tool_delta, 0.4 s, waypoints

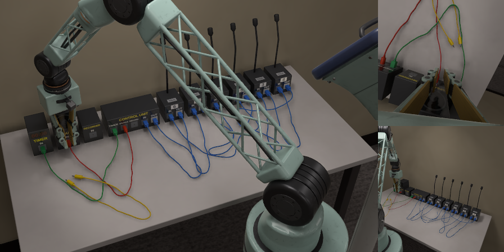R -430 1233 1350, 0 100 0, -83 0 -56, 19. Base. Camera 1317, 0 65 76, 100 0 0

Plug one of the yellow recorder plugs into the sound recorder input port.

R562523501500500449500 B500500500
